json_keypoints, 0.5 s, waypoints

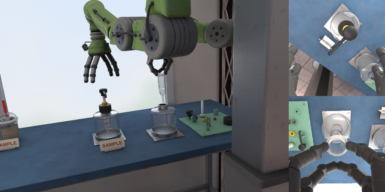R 512 70 280, 0 0 -100, -1 100 0, 26, tips 19 -20 146, 18 22 147, -18 6 142, -18 -6 142. L 520 319 285, 0 -1 -100, 65 -76 0, 126, tips 18 74 147, 18 -74 147, -18 -74 147, -18 74 147. Base. Camera -458 411 424, 94 -25 -24, -28 -96 -7
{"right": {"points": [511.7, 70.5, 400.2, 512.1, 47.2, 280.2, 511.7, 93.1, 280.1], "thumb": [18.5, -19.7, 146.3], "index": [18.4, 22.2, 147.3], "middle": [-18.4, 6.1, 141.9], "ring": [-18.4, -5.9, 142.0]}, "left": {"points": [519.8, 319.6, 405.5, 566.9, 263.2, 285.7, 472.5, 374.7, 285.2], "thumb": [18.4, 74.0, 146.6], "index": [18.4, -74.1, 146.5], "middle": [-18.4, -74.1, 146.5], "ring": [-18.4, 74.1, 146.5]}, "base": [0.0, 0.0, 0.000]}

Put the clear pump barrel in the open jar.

{"right": {"points": [512.3, 67.7, 325.4, 512.5, 51.2, 205.5, 512.3, 83.3, 205.3], "thumb": [18.5, -5.7, 141.2], "index": [18.4, -1.9, 137.2], "middle": [-18.4, 0.5, 139.1], "ring": [-18.4, -0.1, 139.5]}, "left": {"points": [519.8, 319.3, 405.5, 566.9, 262.9, 285.7, 472.6, 374.5, 285.3]}, "base": [0.1, 0.0, 0.000]}
